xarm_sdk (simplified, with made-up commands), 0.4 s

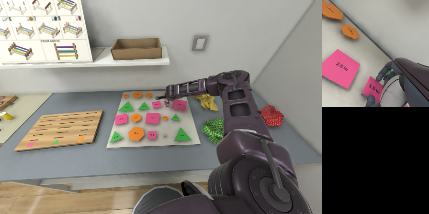R 567 -324 37, 0 0 -100, 90 -44 0, 19, tips 14 17 90, 14 61 92, 6 38 54, -9 35 48, -18 35 44. Base. Head -28 47. Camera 121 -40 561, 60 -32 -73, -47 -88 0
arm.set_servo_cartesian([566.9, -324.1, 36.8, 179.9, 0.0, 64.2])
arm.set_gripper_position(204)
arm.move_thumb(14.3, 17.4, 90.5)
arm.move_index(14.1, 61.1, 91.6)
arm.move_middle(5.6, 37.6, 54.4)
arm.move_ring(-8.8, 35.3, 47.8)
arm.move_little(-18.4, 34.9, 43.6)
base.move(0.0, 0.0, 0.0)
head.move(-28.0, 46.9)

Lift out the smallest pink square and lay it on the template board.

arm.set_servo_cartesian([566.7, -324.6, 24.2, 180.5, 0.0, 64.2])
arm.set_gripper_position(41)
arm.move_thumb(14.7, 22.4, 89.2)
arm.move_index(14.7, 56.4, 90.3)
arm.move_middle(5.6, 37.7, 54.4)
arm.move_ring(-8.9, 35.4, 47.7)
arm.move_little(-18.1, 34.9, 43.5)
base.move(-0.1, 0.3, 0.0)
head.move(-28.1, 46.9)
